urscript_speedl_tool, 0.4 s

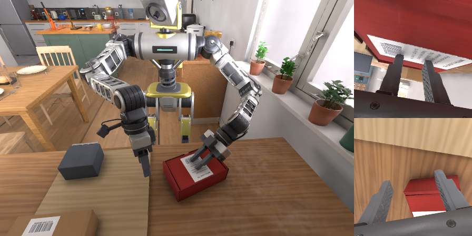R -96 399 304, 10 97 -23, -40 25 88, 60. L 73 482 380, -70 64 -32, 41 -1 -91, 28. Base. Camera 564, 0 59 81, 100 -1 0

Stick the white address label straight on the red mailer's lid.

speedl(in_tool([0.007, -0.003, 0.001, -0.01, -0.01, 0.00]), a=5) # right
rq_move(116) # right
speedl(in_tool([-0.025, 0.002, -0.035, 0.00, 0.00, 0.00]), a=5) # left
rq_move(190) # left
set_base([0.000, 0.000, 0.000])
